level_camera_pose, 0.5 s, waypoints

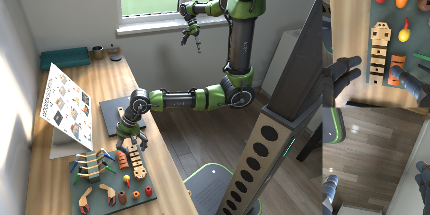R 219 644 1358, 0 100 0, -63 0 77, 126, tips 0 -75 146, 12 74 147, -12 74 147. L -89 725 564, 16 99 -4, -93 14 -33, 49, tips 0 34 145, 12 -33 147, -12 -33 147. Base. Camera 851, 2 66 75, 100 -3 0
R555661590500600500437500577126t500500500i500500500m500500500 L478681391516599496407514467049t500500500i500500500m500500500 B500500500

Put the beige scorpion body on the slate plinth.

R555661589500600500437500577126 L479692392508597476406500466050i500499500m500499500
